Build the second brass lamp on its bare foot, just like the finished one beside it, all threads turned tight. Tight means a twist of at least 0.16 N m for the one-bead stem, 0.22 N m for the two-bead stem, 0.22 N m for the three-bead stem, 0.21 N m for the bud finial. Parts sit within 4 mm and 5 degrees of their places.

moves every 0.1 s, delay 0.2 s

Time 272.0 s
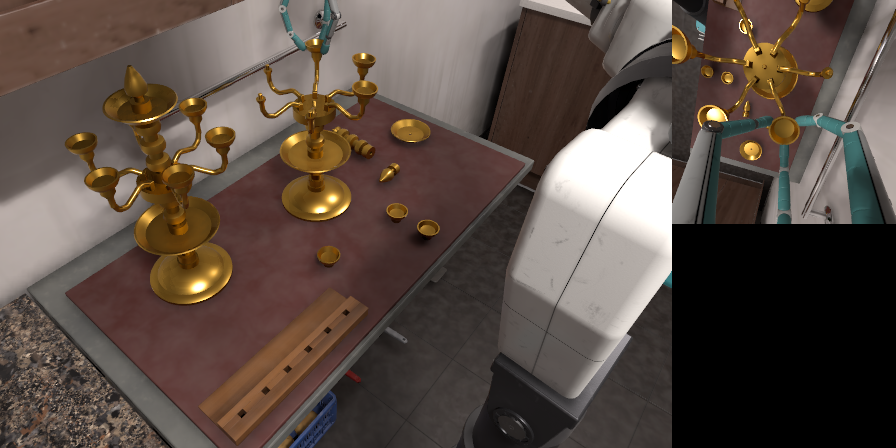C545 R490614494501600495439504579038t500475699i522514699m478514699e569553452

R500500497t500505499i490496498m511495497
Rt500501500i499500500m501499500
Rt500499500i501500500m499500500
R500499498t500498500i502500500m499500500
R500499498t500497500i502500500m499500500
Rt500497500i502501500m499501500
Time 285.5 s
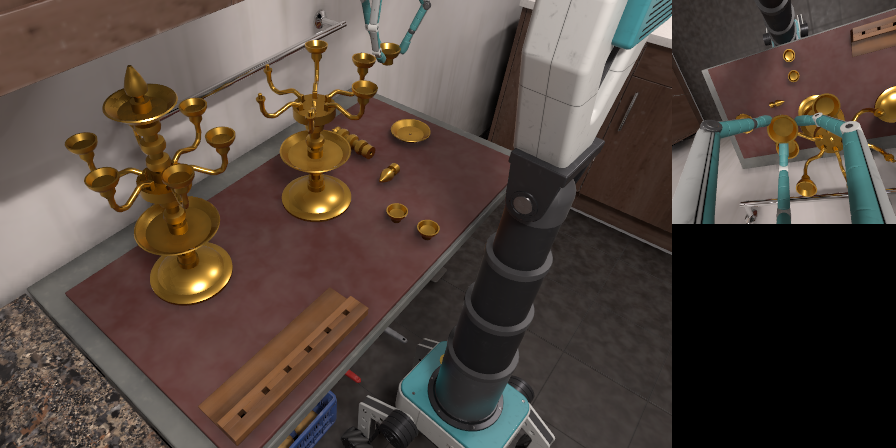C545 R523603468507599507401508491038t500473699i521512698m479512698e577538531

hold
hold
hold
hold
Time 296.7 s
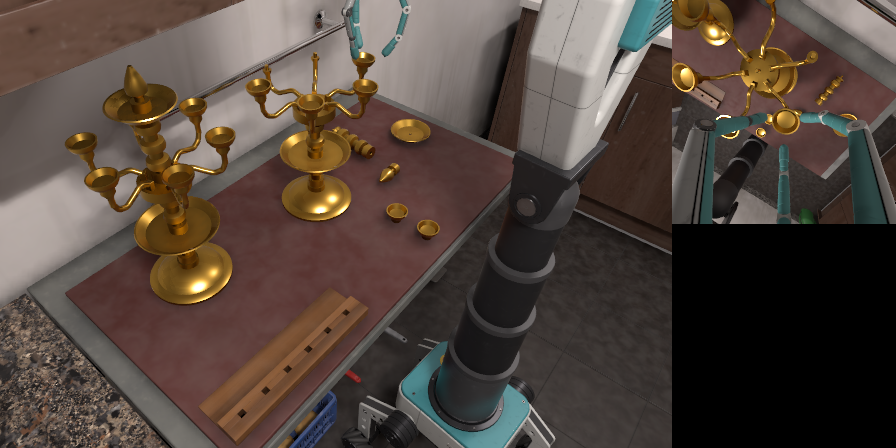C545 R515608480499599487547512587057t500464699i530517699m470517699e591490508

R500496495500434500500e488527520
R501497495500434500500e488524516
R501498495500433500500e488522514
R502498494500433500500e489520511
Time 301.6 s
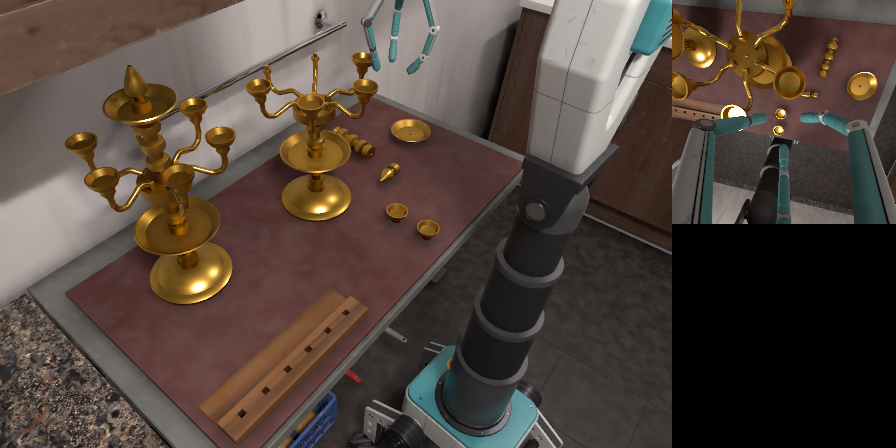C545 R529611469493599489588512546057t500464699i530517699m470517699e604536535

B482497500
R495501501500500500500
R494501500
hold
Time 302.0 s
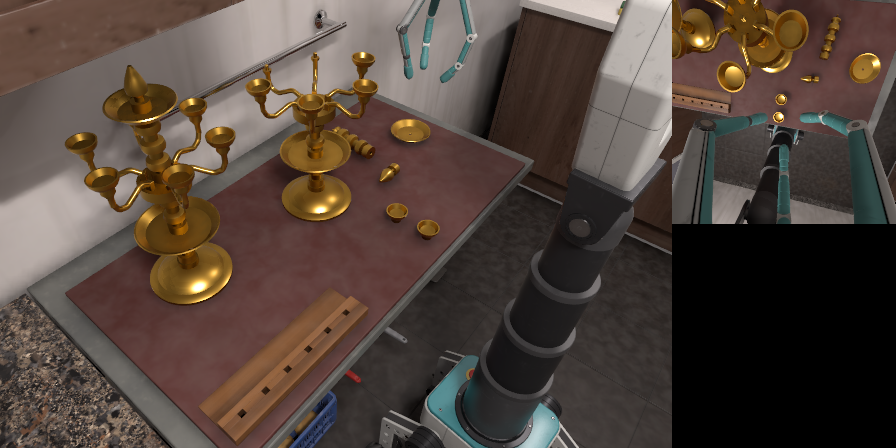C545 R540610462492599489588512546057t500464699i530517699m470517699e615536527

hold
hold
hold
hold
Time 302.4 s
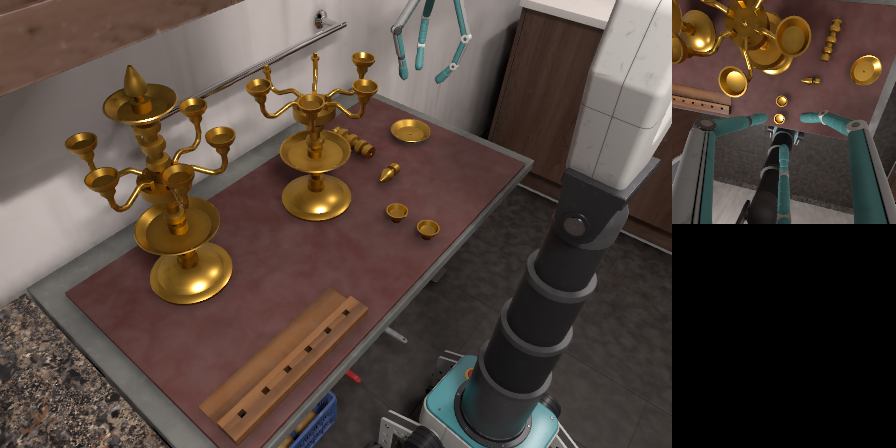C545 R539610461492599489588512546057t500464699i530517699m470517699e615536527

hold
hold
hold
hold
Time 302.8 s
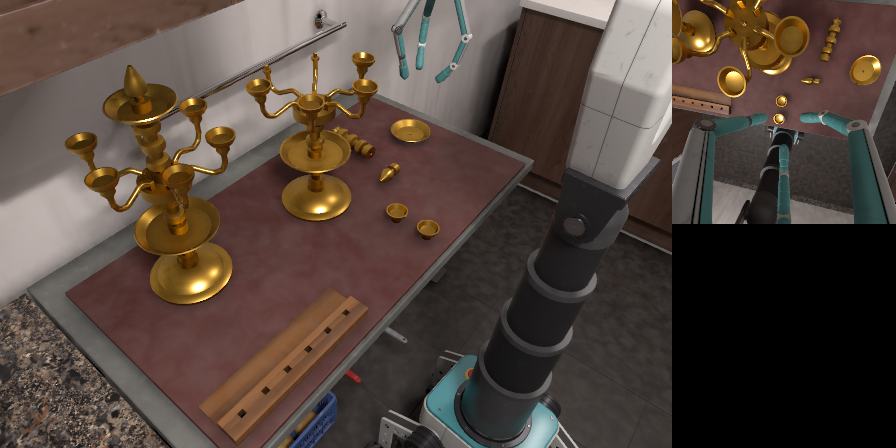C545 R539611462492599489588512546057t500464699i530517699m470517699e616536527

R500511499500502500500t500499500i502501500m498501500
R500525500500504500500
R499544501500508499500
R498557502501513499500
R497568500501517499500e494538505
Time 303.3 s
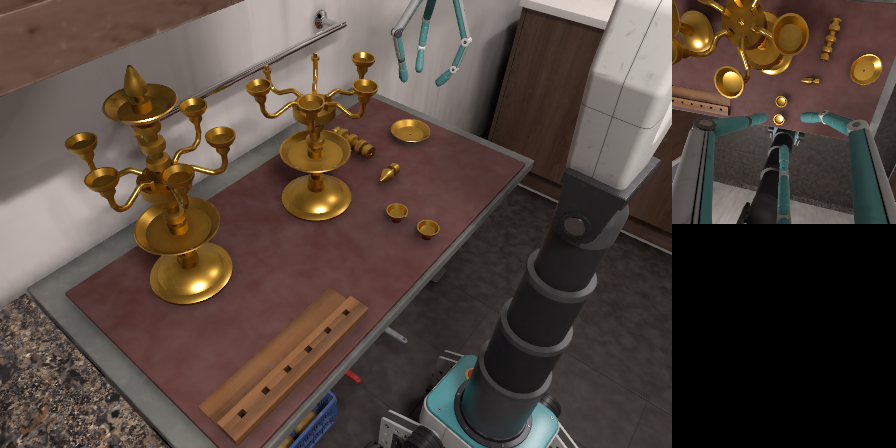C545 R539615462491599489589512544060t500464699i531518699m468518699e615540528

R497573497501519500500e491542502
R496575493501520500500
R495576489502521500500
R494575484502520500500
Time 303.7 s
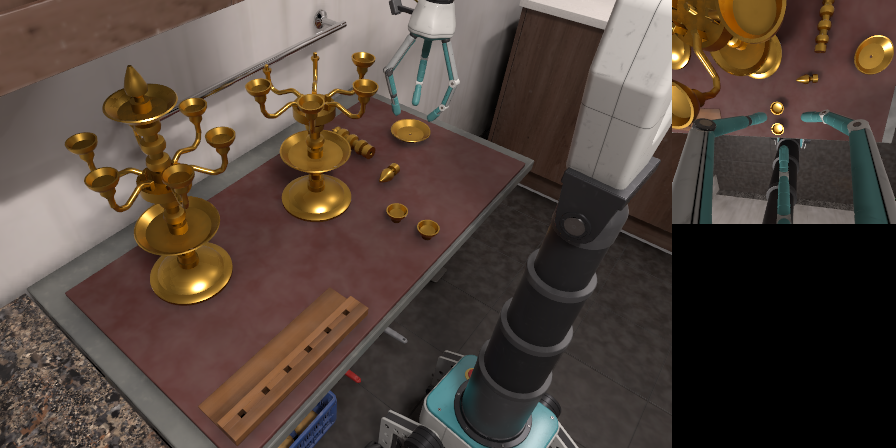C545 R538634463491599491595511530060t500464699i532518699m468518699e612549529

R494574479502519500500
R495570474501517500500
R496565472501515500500
R497554474501511500500
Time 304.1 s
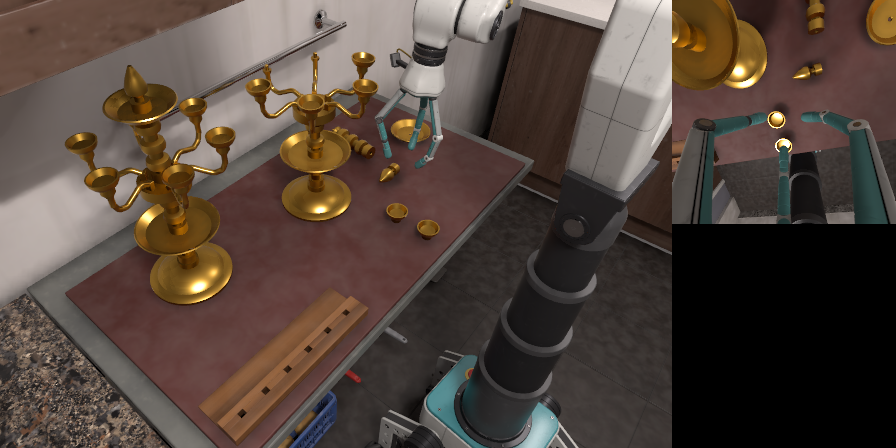C545 R536662458491599495599510505060t500464699i532518699m468518699e602571526

R497541479501507501500
R498524486500504501500
hold
R500503497
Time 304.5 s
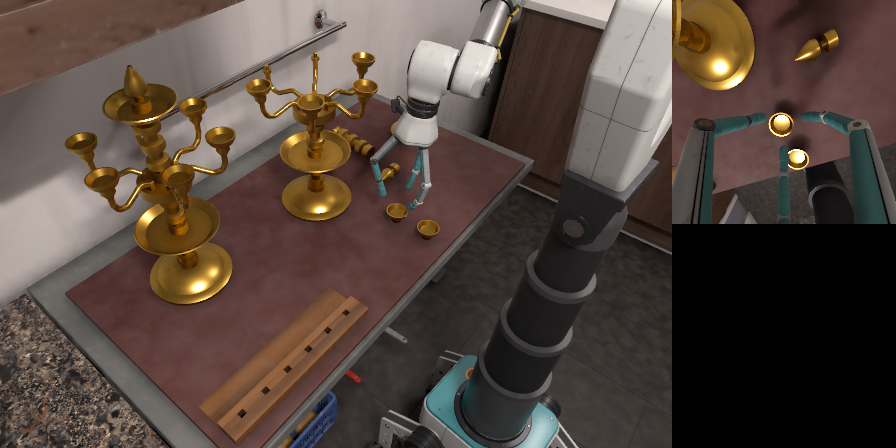C545 R535680451490600497599509493060t500464699i532518699m468518699e597584521

hold
hold
hold
hold
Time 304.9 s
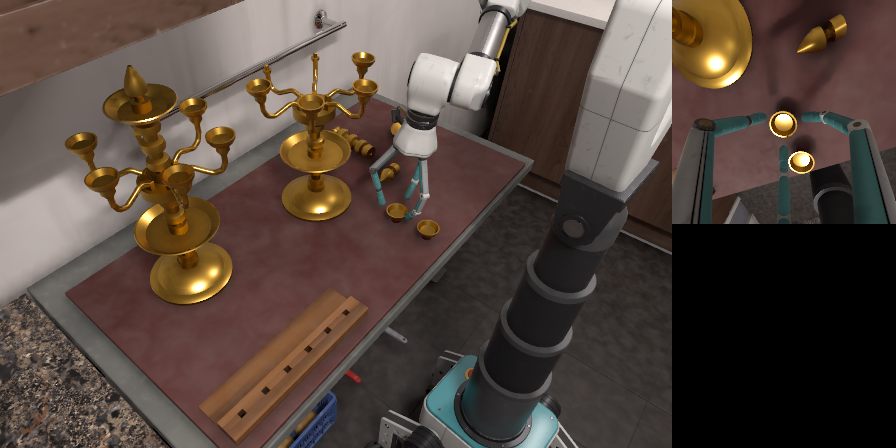C545 R535682450490599497599510492060t500464699i532518699m468518699e597585521

R499504498
R498509498
R498514498
R498515498
hold
R499506498
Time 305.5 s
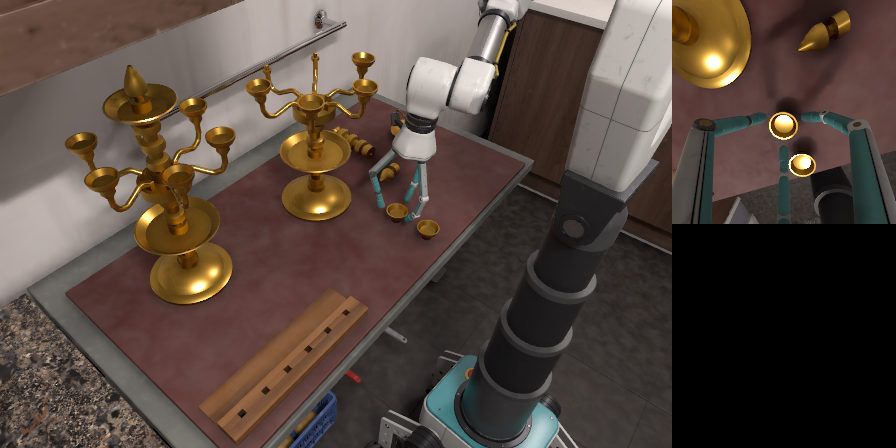C545 R534685450490599497599510492060t500464699i532518699m468518699e596587520

hold
R500500499
hold
hold
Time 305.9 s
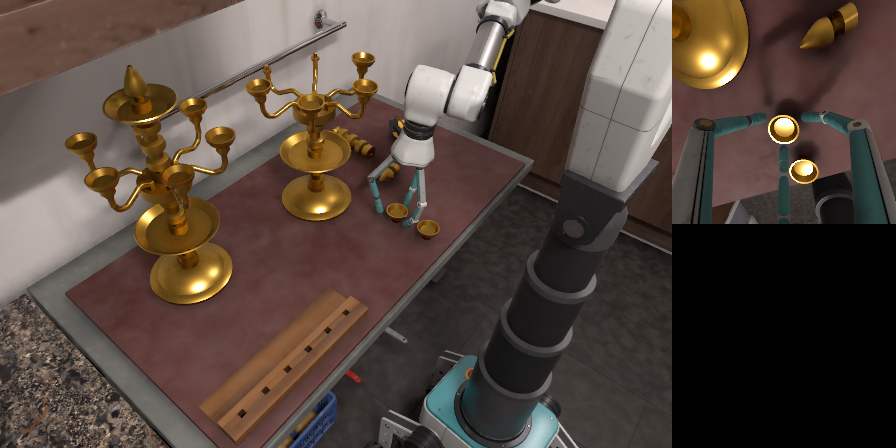C545 R534687450490599497599510492060t500464699i532518699m468518699e596588519

hold
Rt500502500i498499500m502499500
Rt500508500i493496500m507496500
Rt500501500i498499500m502499500
Rt500506499i492495498m508495498
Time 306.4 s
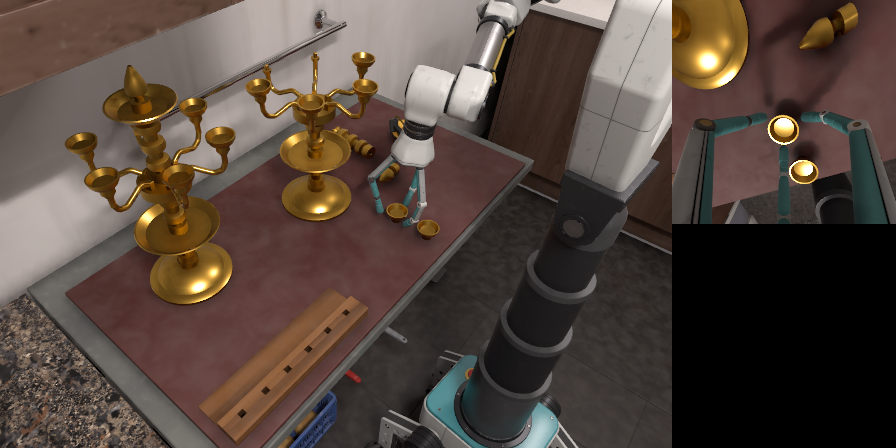C545 R534687450490599497599510492058t500465699i531518699m469518699e596588519

Rt500501500i498499500m502499500
Rt500504501i496498501m504498501
Rt500503501i498499501m502499501
Rt500504500
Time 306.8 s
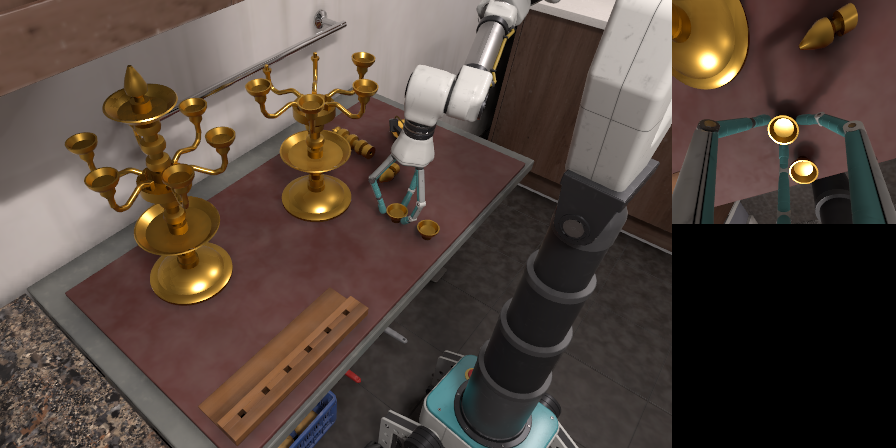C545 R534687450490599497599510492045t500470699i525514699m475514699e596588519

Rt500507498i491495497m509495497
Rt500514496i482489494m518490494
R500497499t500517495i477487492m523486492
R501487502
R503474508t500515496
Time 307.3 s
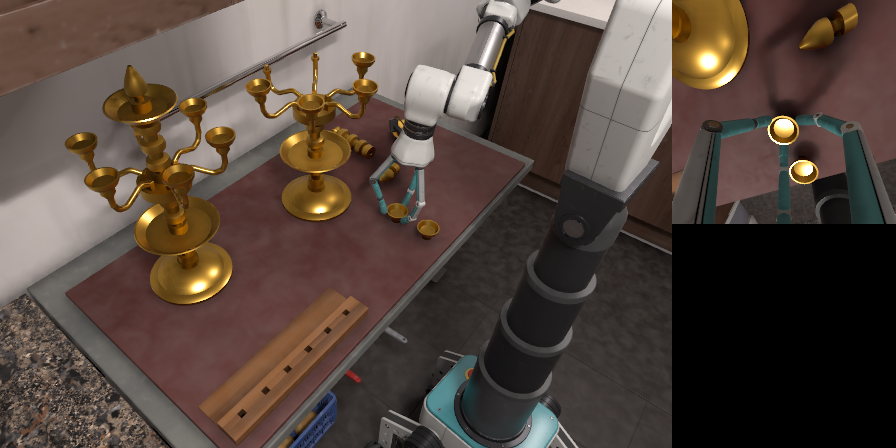C545 R534687450490599497599510492039t500474699i522512699m478513699e596588519

R507460521500502500500t500514496i480489493m521488493
R509449534500504500500
R510441544500506499500i481490493m520489493
R508436548500508499500i480490494m521488493
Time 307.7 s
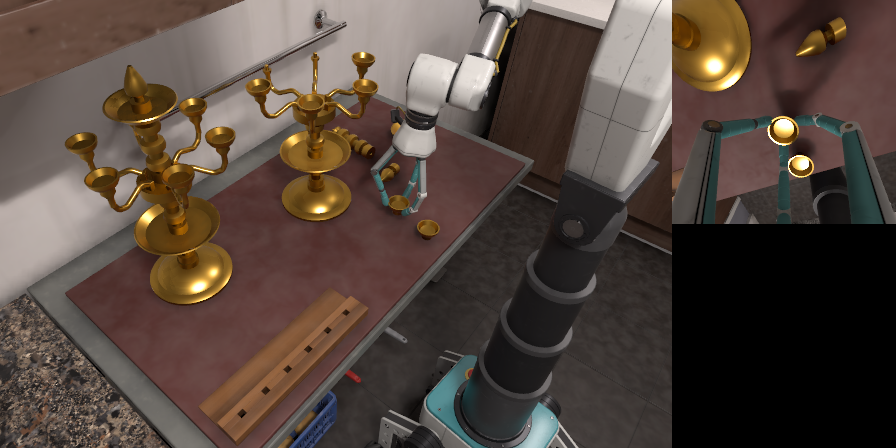C545 R535679454490599497599510491038t500475698i522512699m478513699e601581524

R505434549499509499500i480490493
R501434548499511500500i479489493m522487492
R496433547499511500500
R491433546499512500500
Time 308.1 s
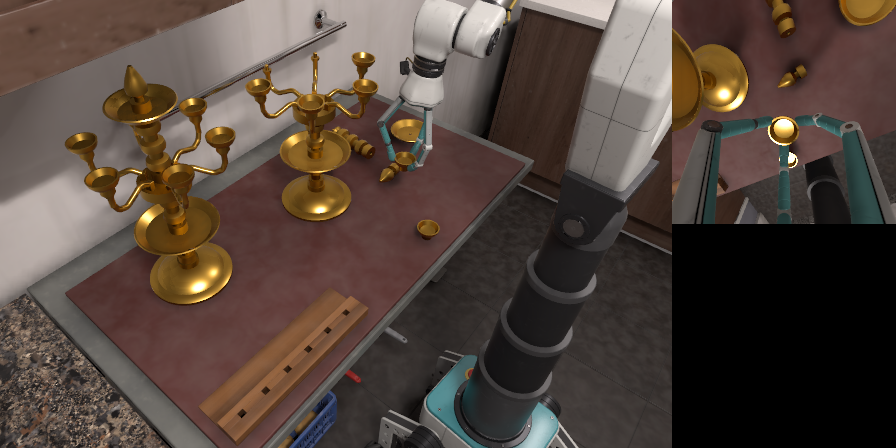C545 R538659470490599497598510482038t500475698i522513699m478513699e615565530

R485432545500513499500e519457502
R479433543499514499500
R471434540499516499500
R463436535499517499500
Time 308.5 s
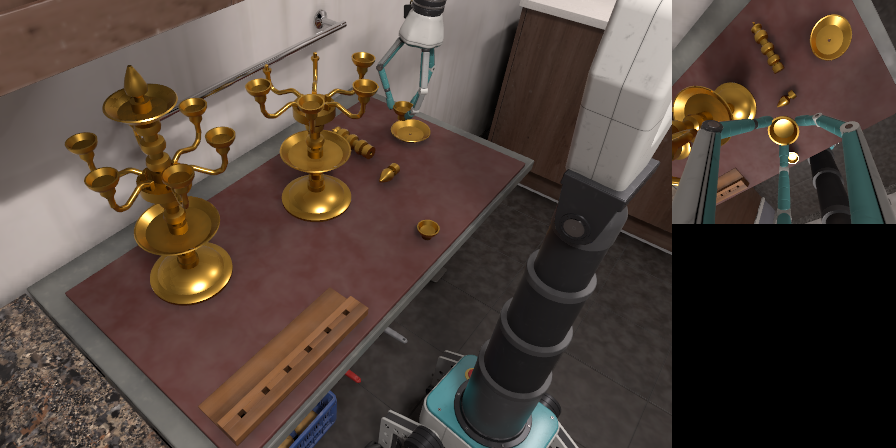C545 R535637486489599497594510468038t500475698i521513699m478513699e622551531

R454440528499518499500
R445444521499519499500e459472487
R435453509499520499500e447475482
R429462498499521499500e437478476
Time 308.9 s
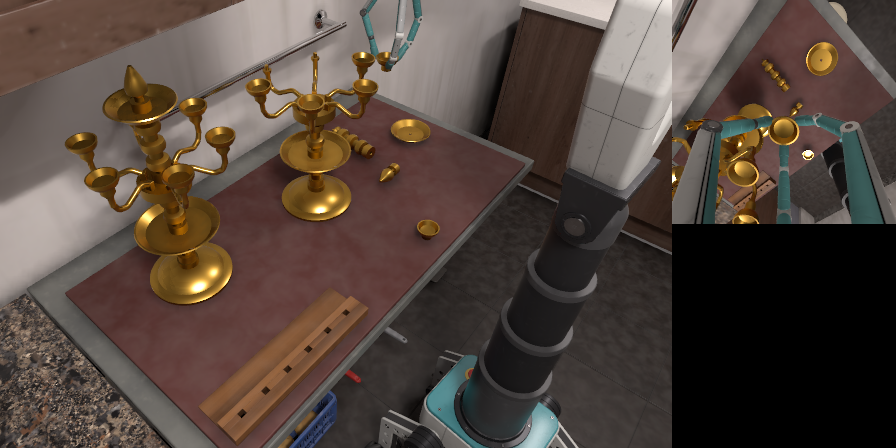C545 R522617498490599498586508450038t500475698i521513699m478513699e614542528

R428476485499520499500e434486472
R432486477499518500500e437492470
R446497475500513500500
R463502479i479490493
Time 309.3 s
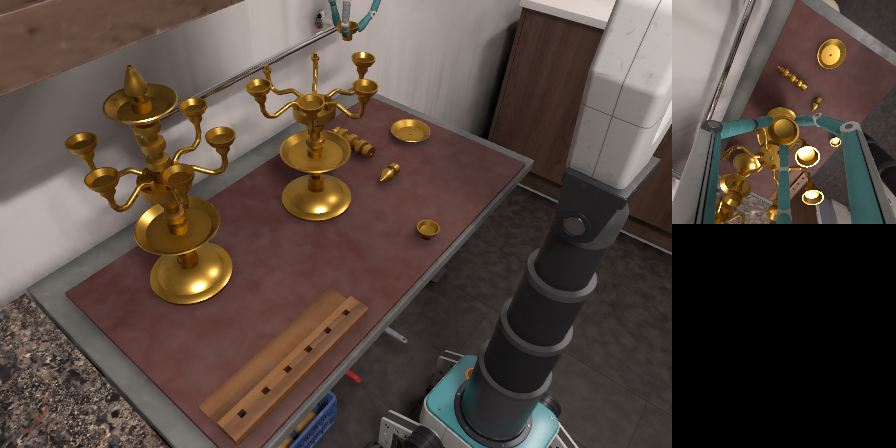C545 R503606499491600498575505434038t500475698i521513699m478513699e598536522

R481504487
R492502494500501501500
hold
hold
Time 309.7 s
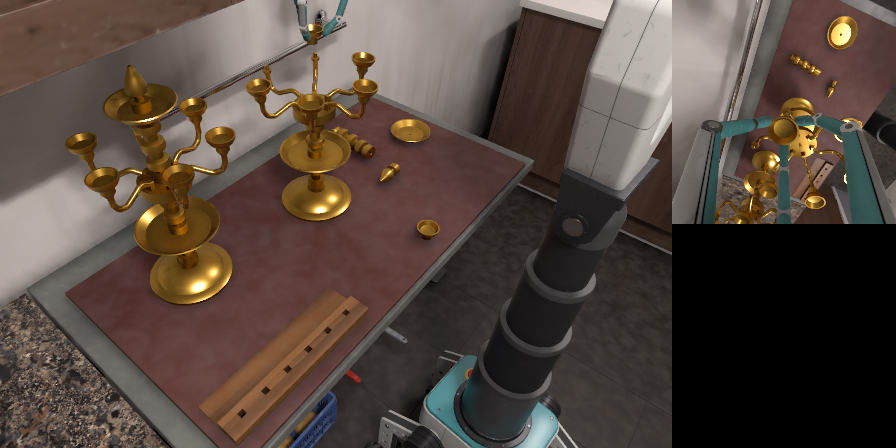C545 R487606492492600499567505426038t500475698i521513699m477513699e583536514

hold
hold
hold
R501499499
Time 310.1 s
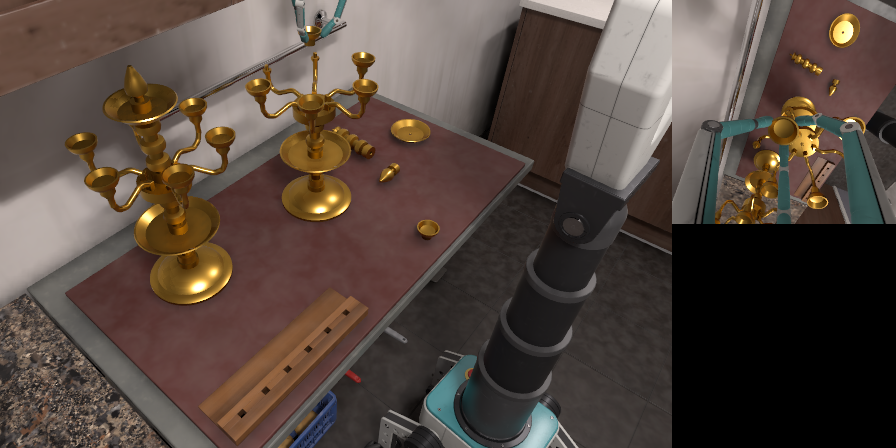C545 R487606492491600498567505425038t500475698i521513699m477513699e583536514

R502501500
R502503501
R503504502499500499500
R503505502
R503504502
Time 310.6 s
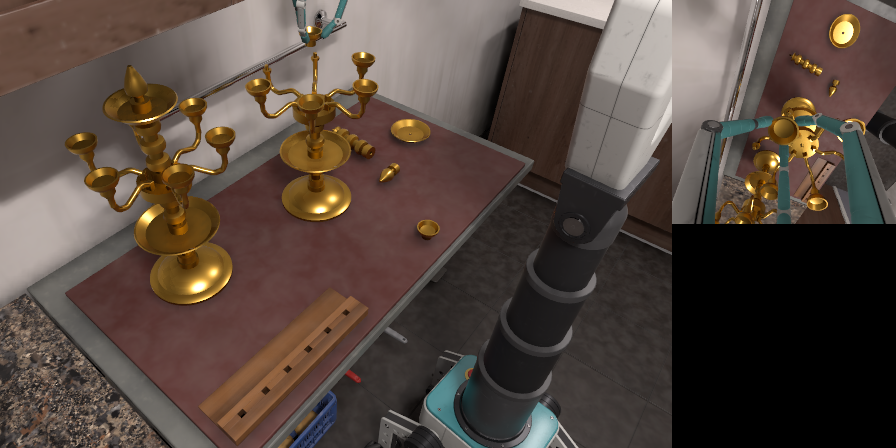C545 R488607493491600498567505425038t500475698i521513699m477513699e584537515

R503505502
R503504502
R503505502499500499500
R503505503
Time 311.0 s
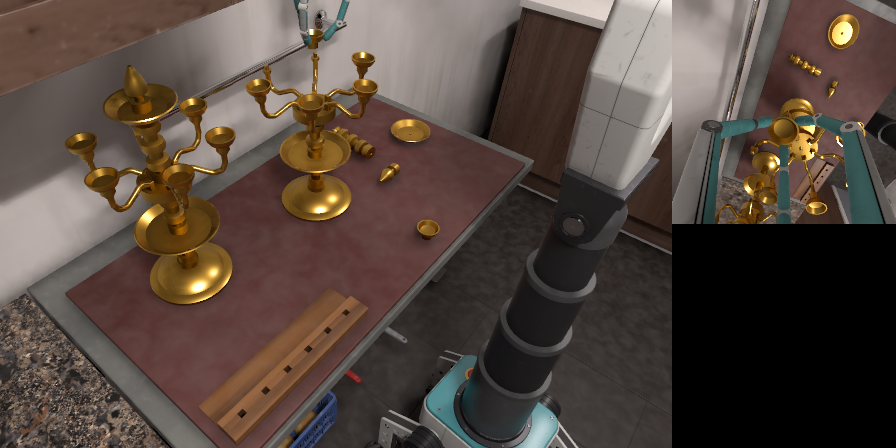C545 R489609494492600497567504425038t500475698i521513699m477513699e585538516

R502505502
R501504500
R501504499
R500505498
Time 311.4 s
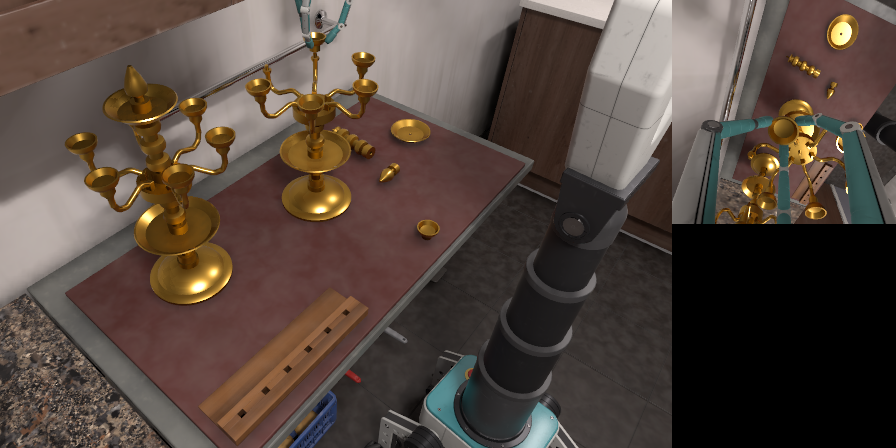C545 R489611495493600496567502425038t500475698i521513699m477513699e585540516

R500505498
R500505498i478491493m523488492
R500505497
R500505497
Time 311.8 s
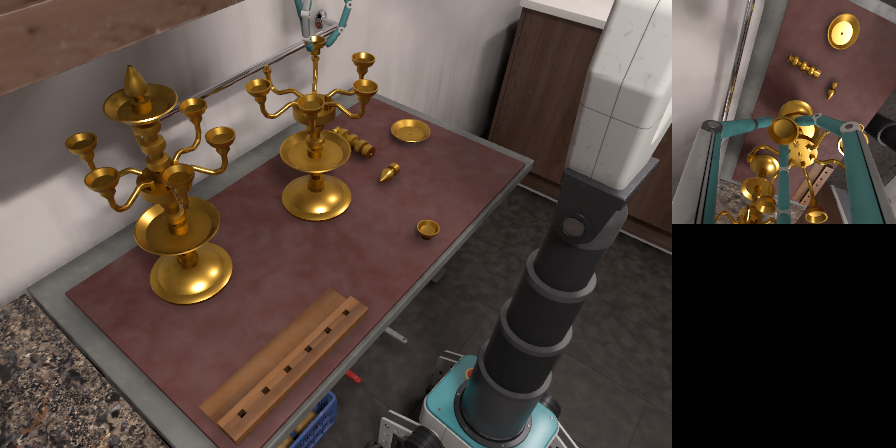C545 R489613495493600496567502425038t500475698i521513699m477513699e585540516

R500504498
hold
hold
hold
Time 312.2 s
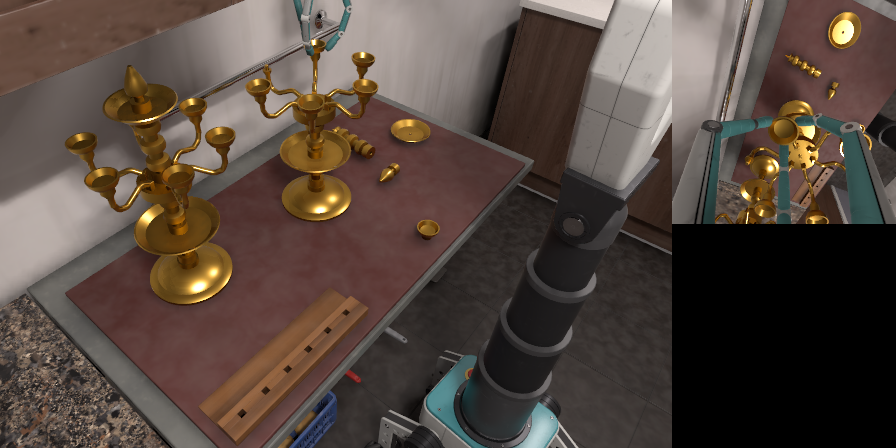C545 R489614495492600496567502425038t500475698i521513699m477513699e585541517

Rt500508498i486493496m515492496
Rt500502499i497498499m504498499
Rt500499500i501500500m499500500
Rt500499500i501501500m499501500
Rt500498500i501501500m499501500
Rt500498500i502501500m498501500
Rt500493500i507504500m494504500
Rt500492501i508504500m494504500
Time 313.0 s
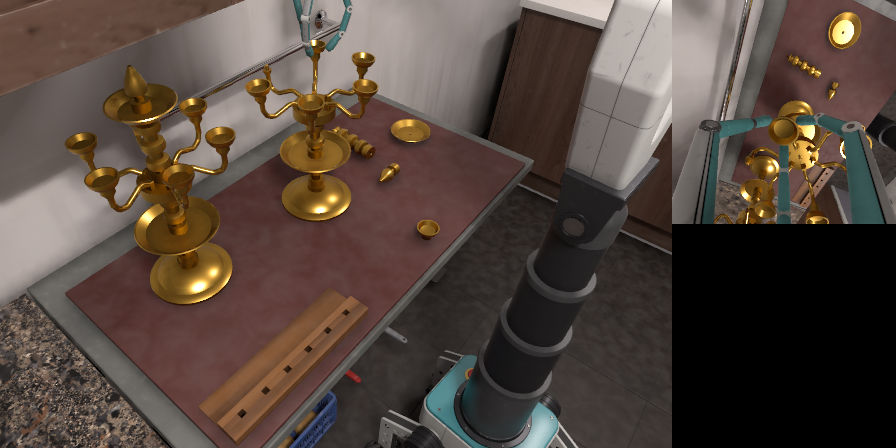C545 R489615495493600496567502425044t500472698i524515699m475515699e585542517

Rm495503500
hold
R501495498t500499500
R504484498e503490500
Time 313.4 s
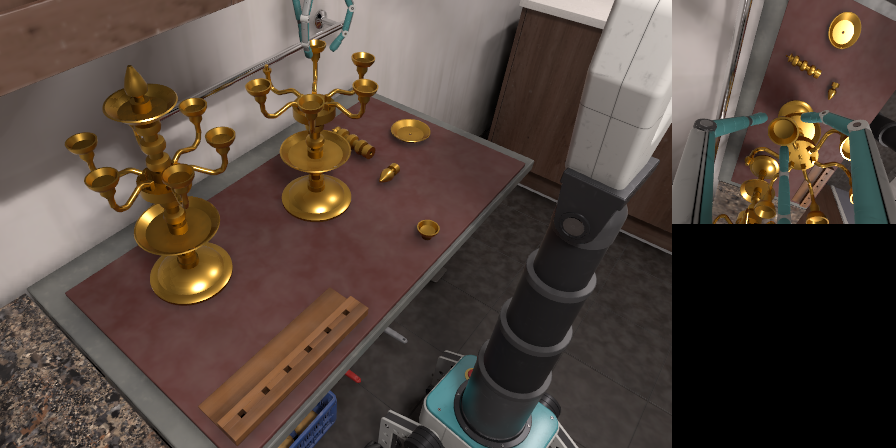C545 R489615495493600496567502425059t500464699i531518699m469518699e585542517

R512473495e509484502
R532469488501498500500e526481510
R553472479501496500500e541483517
R569479472501492499500e551486520
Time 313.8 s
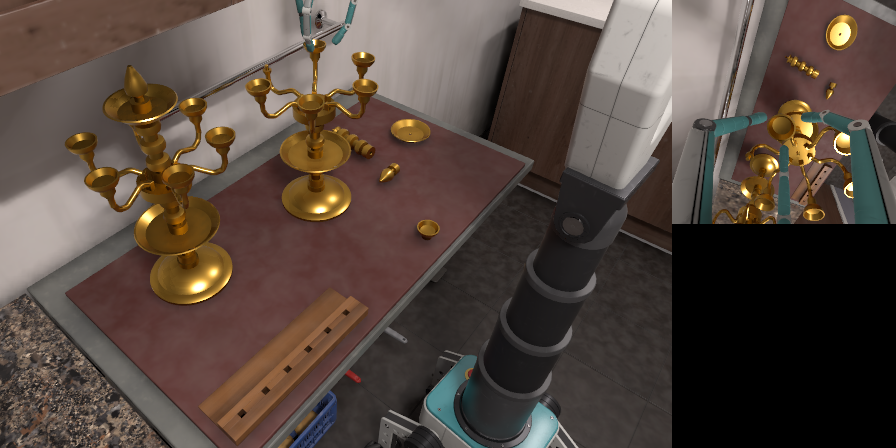C545 R491610495493600496567502425060t500464699i531519699m469518699e586539517

R575487467501489499500e552491519
R574501462501485498500e548498517
R569516459501483498500e539505514
R560533456501482498500e526513511
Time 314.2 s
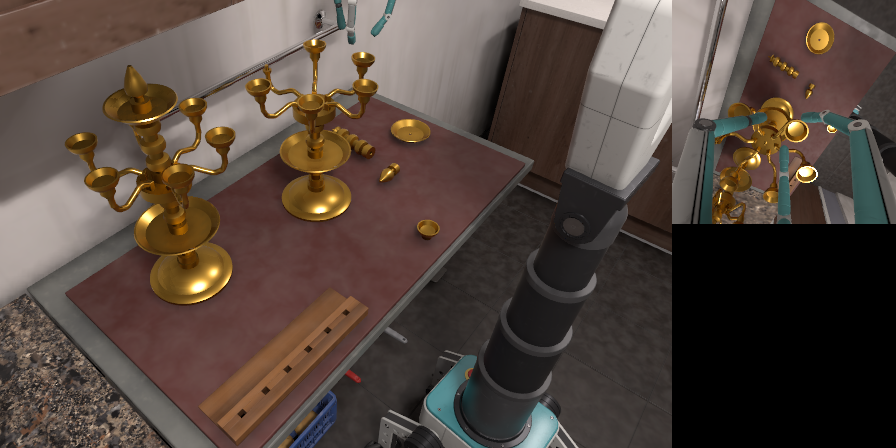C545 R516603485492600498575504433060t500464699i531519699m469518699e605533524

R550547455501482498500e513520508
R538559455501482498500
R528566457501482497500
R520571459501483498500
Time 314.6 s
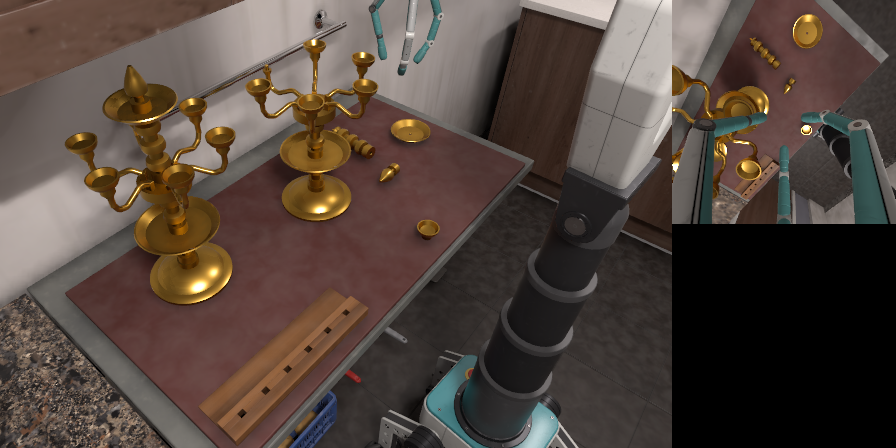C545 R532614473494600498585504448060t500464699i531519699m469518699e611536526

R515573460501484498500
R513575461501485499500
R512575461501485499500
R512575461501485499500e472548489
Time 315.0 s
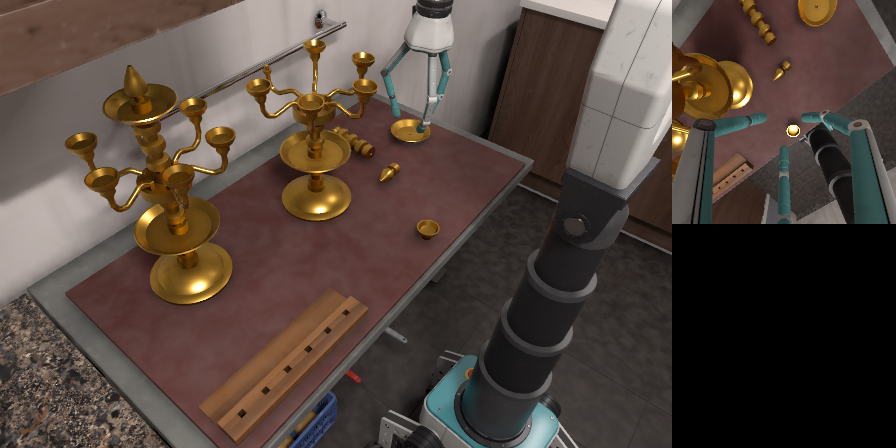C545 R540641458498600499594502467060t500464699i531519699m468518699e601553526

R513574461501486499500e472549485
R514571461501486499500e475551483
R516566462501488499500e479551482
R516554468500491499500
